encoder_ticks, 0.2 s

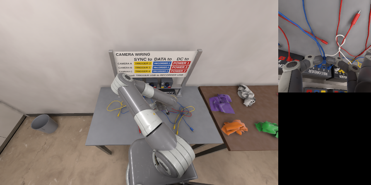R joints -32 77 -56 129 104 81 121, 517 -108 95, 41 13 -90, -30 96 1, 8, tips 0 -17 159, 30 126 156, 0 14 160, -30 126 155. Torso joints 925. Base. Camera 15 146 987, 61 -9 -79, -14 -99 0
1682,2927,1415,3515,3230,2973,3426,8,0,-17,159,30,126,156,0,14,160,-30,126,155,925,0,0,2048

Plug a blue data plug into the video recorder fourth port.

1621,2958,1425,3458,3340,2835,3678,0,0,2,145,30,128,154,0,-16,139,-30,127,155,925,0,0,2048
